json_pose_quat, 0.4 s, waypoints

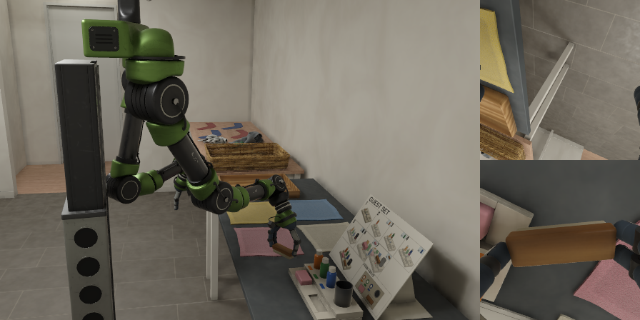R 561 32 890, 0 0 -100, -46 89 0, 85, tips 0 -50 145, 12 52 147, -12 52 147. L 281 428 948, 33 34 -88, -94 6 -33, 126, tips 0 75 145, 12 -74 147, -12 -74 147. Base. Camera -12 -1257 1632, 28 92 -28, 96 -28 3
{"right": {"position": [0.561, 0.032, 0.890], "rotation": [0.001, 0.235, -0.972, -0.001], "gripper": 0.085, "thumb": [0.000, -0.050, 0.145], "index": [0.012, 0.052, 0.147], "middle": [-0.012, 0.052, 0.147]}, "left": {"position": [0.281, 0.428, 0.948], "rotation": [0.247, -0.685, 0.685, 0.004], "gripper": 0.126, "thumb": [0.000, 0.075, 0.145], "index": [0.012, -0.074, 0.147], "middle": [-0.012, -0.074, 0.147]}, "base": [0.000, 0.000, 0.000]}

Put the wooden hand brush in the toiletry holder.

{"right": {"position": [0.572, -0.140, 0.891], "rotation": [-0.001, -0.012, -1.000, 0.000], "gripper": 0.070, "thumb": [0.000, -0.039, 0.146], "index": [0.012, 0.041, 0.147], "middle": [-0.012, 0.043, 0.147]}, "left": {"rotation": [0.248, -0.685, 0.685, 0.005]}}
